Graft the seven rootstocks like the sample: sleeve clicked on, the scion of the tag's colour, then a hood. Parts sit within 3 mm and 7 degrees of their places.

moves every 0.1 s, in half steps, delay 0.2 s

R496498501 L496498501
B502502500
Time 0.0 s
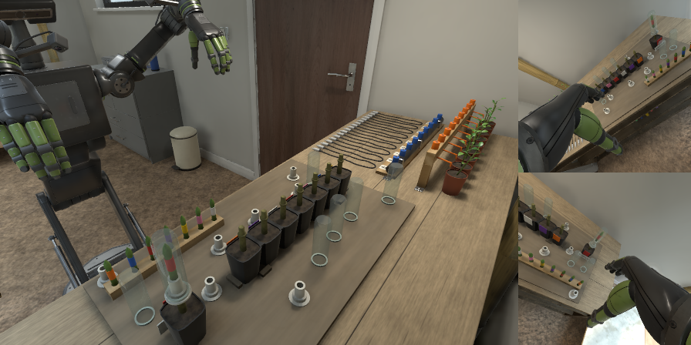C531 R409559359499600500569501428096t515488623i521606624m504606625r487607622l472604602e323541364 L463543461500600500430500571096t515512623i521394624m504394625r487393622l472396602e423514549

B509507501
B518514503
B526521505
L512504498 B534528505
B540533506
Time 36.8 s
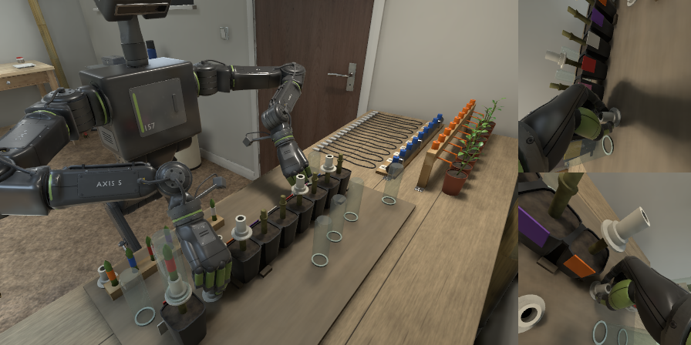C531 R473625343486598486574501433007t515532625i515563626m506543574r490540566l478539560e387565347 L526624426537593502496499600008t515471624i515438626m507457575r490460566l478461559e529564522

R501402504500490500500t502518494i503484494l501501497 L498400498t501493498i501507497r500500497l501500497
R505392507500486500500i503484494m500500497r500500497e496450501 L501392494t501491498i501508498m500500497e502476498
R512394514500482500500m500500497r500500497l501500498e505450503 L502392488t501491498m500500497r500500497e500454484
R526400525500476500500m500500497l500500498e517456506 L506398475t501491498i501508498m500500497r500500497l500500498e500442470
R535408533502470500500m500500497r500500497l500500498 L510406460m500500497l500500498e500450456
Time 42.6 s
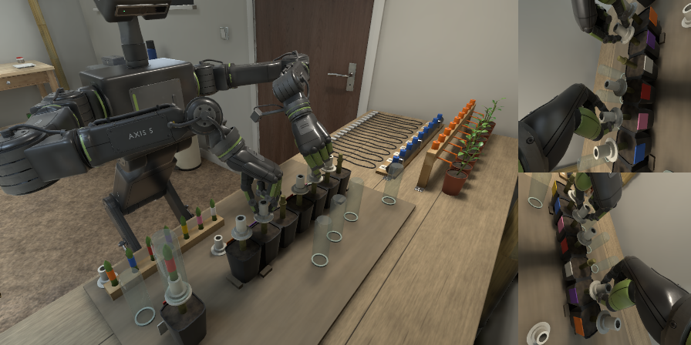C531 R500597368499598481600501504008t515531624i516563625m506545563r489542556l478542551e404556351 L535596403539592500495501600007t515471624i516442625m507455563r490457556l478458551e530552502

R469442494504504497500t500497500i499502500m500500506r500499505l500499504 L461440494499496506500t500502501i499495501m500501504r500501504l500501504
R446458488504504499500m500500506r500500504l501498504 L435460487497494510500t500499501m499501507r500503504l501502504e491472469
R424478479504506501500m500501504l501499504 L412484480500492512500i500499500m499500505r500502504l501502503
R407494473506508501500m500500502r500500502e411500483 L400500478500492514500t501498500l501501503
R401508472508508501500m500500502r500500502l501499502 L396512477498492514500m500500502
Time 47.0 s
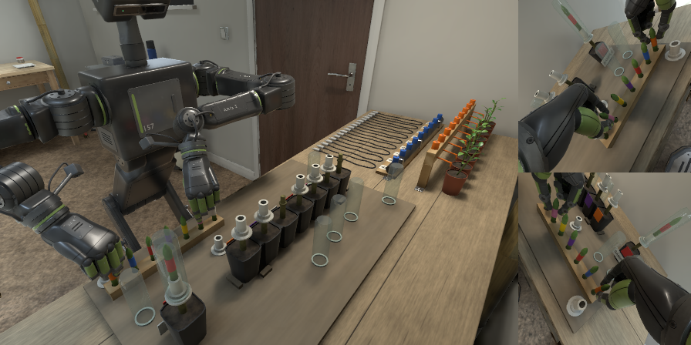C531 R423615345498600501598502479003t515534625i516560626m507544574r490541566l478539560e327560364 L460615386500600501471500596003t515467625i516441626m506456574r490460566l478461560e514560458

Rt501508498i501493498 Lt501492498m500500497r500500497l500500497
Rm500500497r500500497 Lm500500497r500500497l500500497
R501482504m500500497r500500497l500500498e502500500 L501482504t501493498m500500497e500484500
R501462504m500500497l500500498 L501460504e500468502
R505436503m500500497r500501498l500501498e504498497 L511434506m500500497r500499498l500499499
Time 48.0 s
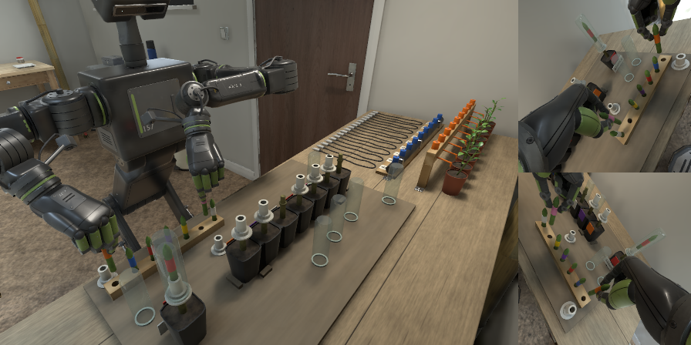C531 R425600346498600501598502479002t515535625i516559626m507544567r490541560l479540555e331560361 L465600387500600500470500596002t515466624i516442626m506456567r490459559l478460554e517550464

R587444514 L593448525
R587450516 L595452527
R591452517500500498500 L595448527
R591454517 L595452527
R593456515498500498500 L596454524
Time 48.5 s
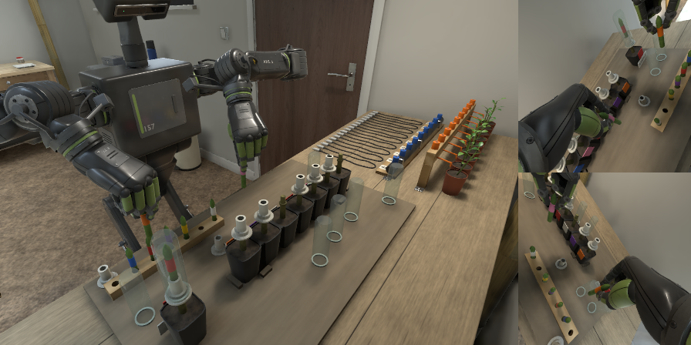C531 R449582349498600501598502479002t515535625i516559626m507544567r490541560l479540555e354555350 L492583393500600501470499595002t515466624i516442626m506456567r490459559l478460554e525545482

R593458515 L596454524
R593464517 L597460526498500498500e506492540
R591474517500500498500 L597468526
R577496515 L584488524
R560516510 L567512519
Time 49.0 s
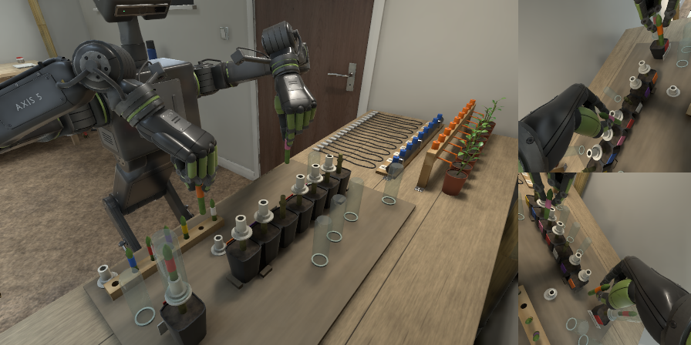C531 R475571353498600501598502479002t515535624i516559626m507544567r490541560l479540555e381548347 L518571400500600500470500595002t515466624i516442626m506456567r490459559l478460554e528544495

R535528505e529504504 L540528510
R514530502 L517532506
R500520502 L502522502
hold
hold
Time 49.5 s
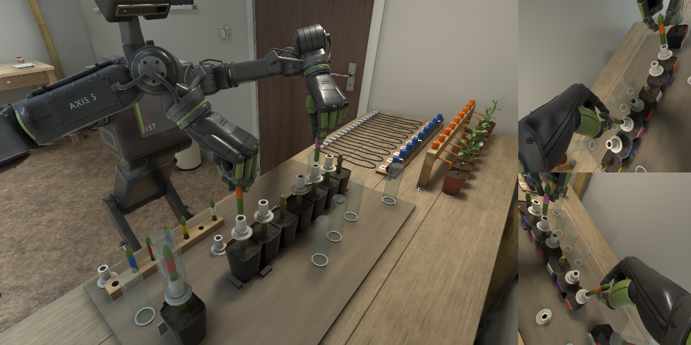C531 R490575355499600500598501479002t515535624i516559626m507544567r490541560l479540555e394547349 L534574404500600500470500595002t515466624i516442626m506456567r490459559l478460554e530548501

hold
L498498502
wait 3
R498498502
Lt502494499r500499499
R496500501 L496498501
hold
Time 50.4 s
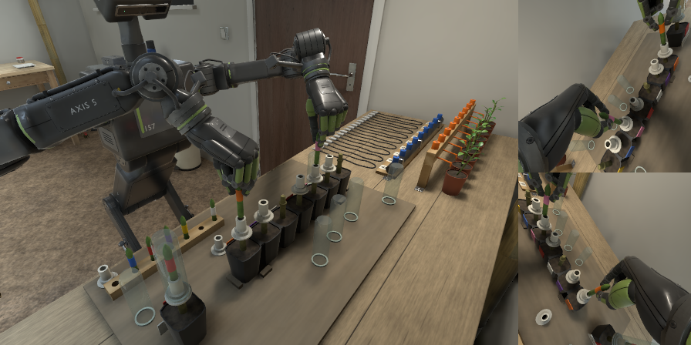C531 R490576355499600500598501479002t515535624i516559626m507544567r490541560l479540555e393548348 L534576404501600500470500595002t515466624i516442626m506456567r490459559l478460554e530549501

hold
hold
hold
L498498500
R500500502 L496500499
R498504502 L496506499
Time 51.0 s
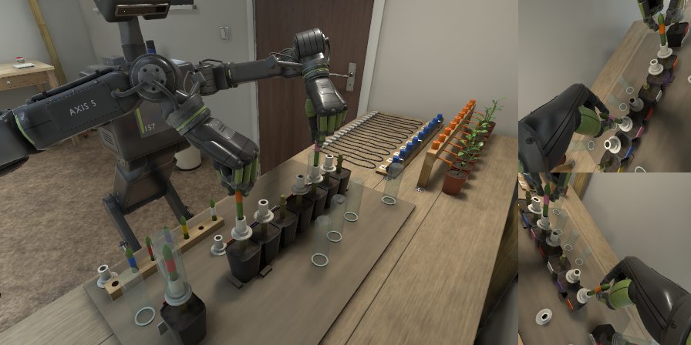C531 R489576355499600500598501479002t515535624i516559626m507544567r490541560l479540555e393548348 L534576404501600500470500595002t516466625i516442626m506456567r490458559l478460554e530549501

R498508502 L498508500
R498508502 L498508502
R498508502 L498508502
R498510502 L498508502
R498510502 L498508500
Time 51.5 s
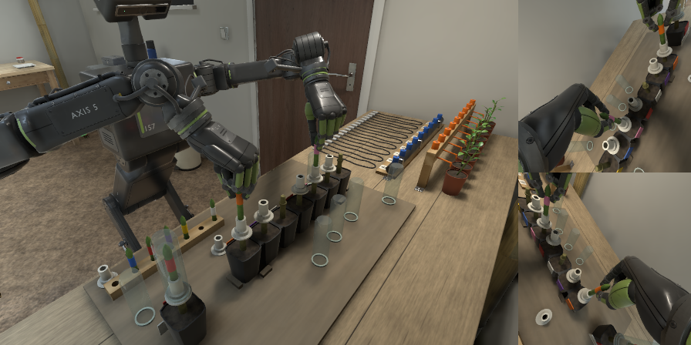C531 R489578355499600500598501479002t515535624i516559626m507544567r490541560l479540555e393549348 L534578403501600500470500595002t516466625i516442626m506456567r490458559l478460554e530550501

R498508500 L498508500
R498508500 L498508502
R498508500 L498508502t500493498
R498506502 L498508502
hold
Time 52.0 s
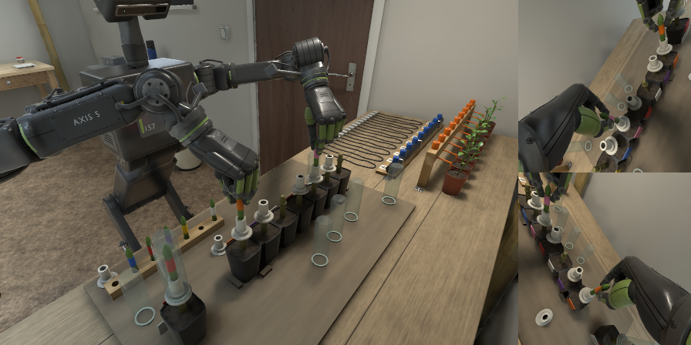C531 R489582355499600500598501479002t515535624i516559626m507544567r490541560l479540555e393551348 L534581403501600500470500595002t516466625i516442626m506456567r490458559l478460554e530551501

hold
Rt500506498m500500499r500501499l500501499 L498498500t500494498i501506498
R498492500t500503499i500497499r500500499l500500499 L498494500t500497499i500503499
R498482500t500499500i500501500m500500501r500499500l500499500 L498482502t500501500i500499500
R498468502t500497500i499503500m500500501r500500501l500499501 L498470502500498500500t500502500i499497500
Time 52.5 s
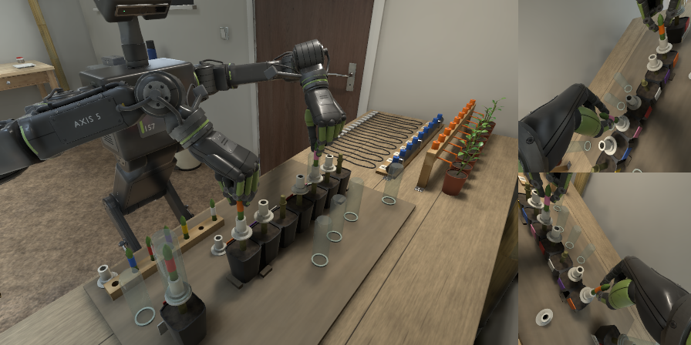C531 R489582355499600500598501479002t515535624i516559626m507544567r490542559l478541554e393551348 L534581403501600500470500595002t516466625i516442626m506456567r490458559l478460554e530552501

R494450503500498500500t500496500i499505500r500500501 L494452501t500504500i499496500
R486440502500494500500t500489500i499511500m500500502r500500502l501500502 L487440496500498500500t500512500i499487499m500500502r500500502l500500502e493468483
R462456501500492500500i500508500r500499503 L470452488500496500500t500509500i500489500m500501504l500501504e492470475
R437480499500488498500t500493500r500498503l500500503 L450476477500494500500t500505500i500493500e492478471
R415508496500484500500t500498500m499500502r500499503l500500502 L430502466500492500500m500501504r500500502l501501503
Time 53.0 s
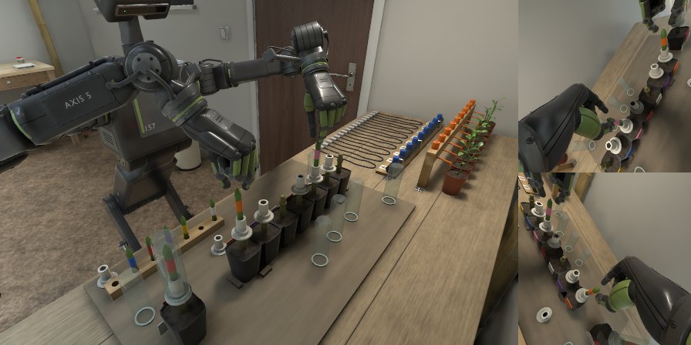C531 R488571355499600500598501482013t515528625i515567626m507544569r490541561l478540555e393547348 L532571403500600500468500595014t515474625i515434626m506456568r490458560l478460555e529547499

R402528496500482500500 L415520460500492500500m500500502
R400540496500482500500m500500502r500500502l500500502e401526500 L411536458500492500500m500500502r500500502l501500502
R403544498500482500500m500500502 L415542460500490500500m500500502r500500502
R405546500500482500500m500500502r500501502 L416546462500490500500
R405546502500484502500m500500502l501500501 L418546461500490500500m500499502r500500502e476500433
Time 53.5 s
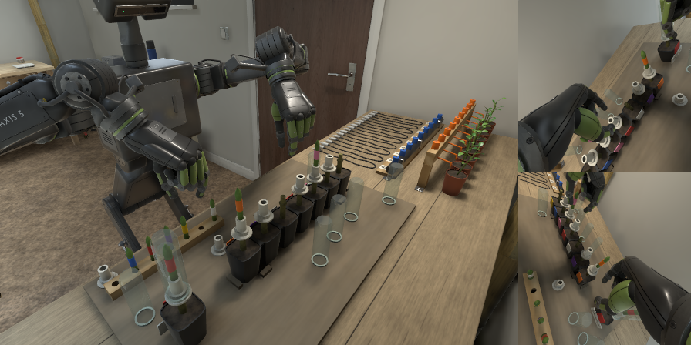C531 R464577354500600500600500497019t515524625i515570626m506544571r490540565l478539559e371552347 L512575392500600500461500592018t515476625i515430626m506457572r490458563l479461559e527544488

R405548500500484502500 L418546461500490500500
R407548499500482500500m500500501 L420546463500492500500r500501501
R407550499500482500500 L424554466500492500500r500501501
R409552501500482502500m500500501 L431562468500492500500
R415558502500482502500 L439572472500492500500r500501501
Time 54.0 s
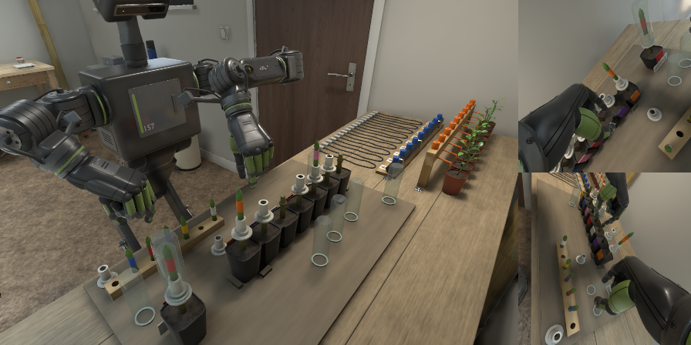C531 R437591353500600500599500513019t515524625i515570626m506544573r490540566l479539560e344559354 L490589381501600500454500589018t515476625i515430626m507456574r490459565l479461560e520545470

R423568501500484500500 L446580475500492500500
R437580499500488500500 L459586482498494500500e472540460
R454586501500490502500 L470588488498496500500
R476580501500492502500 L483580494500496500500
R492568501 L492566497
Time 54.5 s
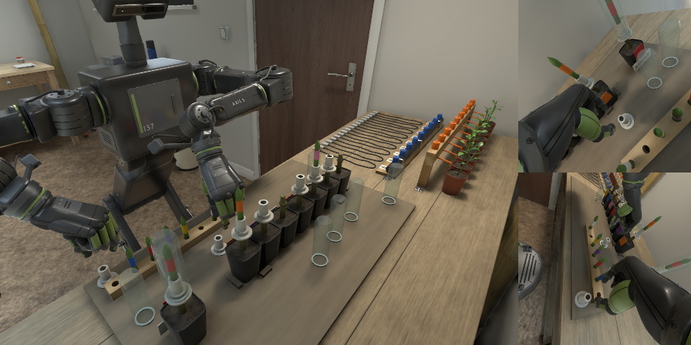C531 R417610352500600501596500527019t515524625i515570626m506544574r490540566l479539560e325559366 L475610373501600500448500585018t515476625i515430626m507456574r490460566l479461560e512555456

R498550502498498500500 L496546501
R501532504 L498528502
R501512504500498500500 L499512504
hold
hold
